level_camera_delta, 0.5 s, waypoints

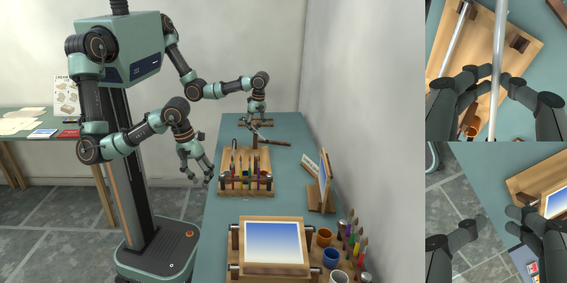R -72 529 723, 21 98 -6, 87 -21 -45, 21, tips 0 -20 145, 12 19 146, -12 19 146. L 162 607 1220, -10 100 2, 94 9 34, 6, tips 0 11 145, 12 -11 147, -12 -12 146. Base. Camera 767, -3 48 88, 100 6 0

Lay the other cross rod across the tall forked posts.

R500500500500500500501t500499500i500500500m500500500 L499520438495548507494t500480490i500517492m500515493 B500500500
